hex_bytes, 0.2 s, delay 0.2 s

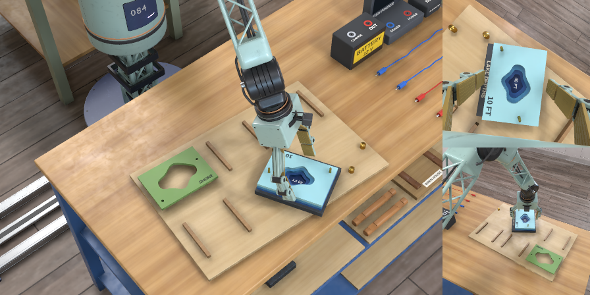R 134 1434 1042, 28 95 -12, -41 0 -91, 146. Camera 1500, -4 78 62, 100 5 0

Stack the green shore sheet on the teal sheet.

8028226E07C58018BE2C1
